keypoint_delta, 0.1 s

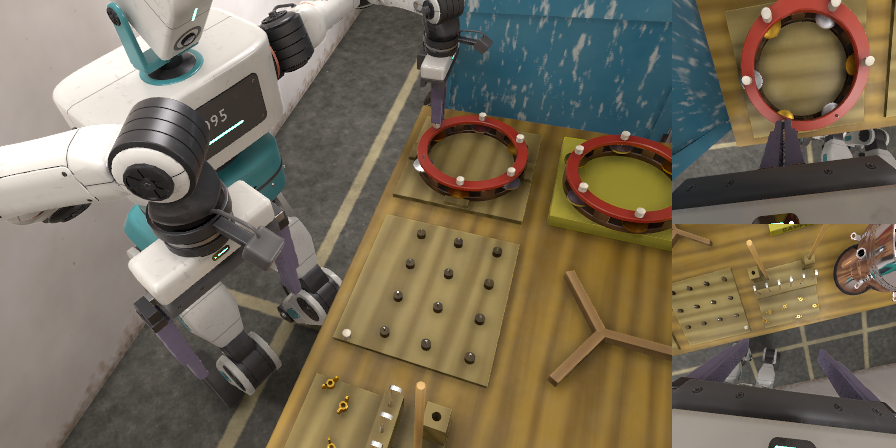R -157 502 287, 0 100 0, -69 0 -72, 128. L 147 744 917, 0 100 0, -38 0 -93, 4. Base. Camera 820, -8 76 64, 99 11 0

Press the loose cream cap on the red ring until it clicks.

L500501500498500496502500504 B500500500
